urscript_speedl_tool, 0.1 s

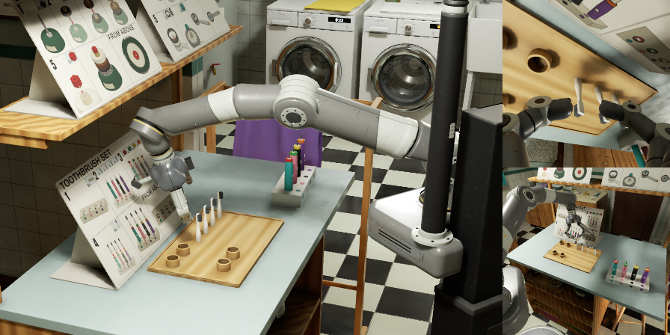R -171 919 1917, 28 94 19, -21 -13 97, 31, tips 0 -28 158, 30 124 157, 0 26 160, -30 125 157. Camera 1867, 0 38 92, 100 0 0

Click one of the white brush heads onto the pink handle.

speedl(in_tool([0.000, -0.001, 0.007, 0.00, 0.00, 0.00]), a=5)
rq_move(205)
set_thumb([0.000, 0.014, -0.001])
set_index([0.000, 0.000, 0.000])
set_middle([0.000, -0.016, 0.000])
set_ring([0.000, 0.000, 0.000])
